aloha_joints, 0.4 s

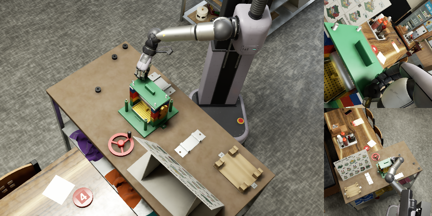R joints 134 6 -84 112 -89 61 89, 295 -531 199, -1 0 -100, 82 -57 -1, 25, tips 13 19 105, 18 57 106, 4 57 106, -10 56 102. Torso joints 763. Base. Camera 1411 -588 1646, -54 7 -84, 5 100 6
[2.342, 0.100, -1.468, 1.961, -1.557, 1.064, 1.552, 0.32, 0.013, 0.019, 0.105, 0.018, 0.057, 0.106, 0.004, 0.057, 0.106, -0.010, 0.056, 0.102, 0.763, 0.000, 0.000, 0.000]

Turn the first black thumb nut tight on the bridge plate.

[2.342, 0.101, -1.467, 1.960, -1.557, 1.063, 1.553, 0.08, 0.019, 0.063, 0.080, 0.017, 0.031, 0.094, 0.003, 0.043, 0.100, -0.010, 0.052, 0.102, 0.763, 0.000, 0.000, 0.000]
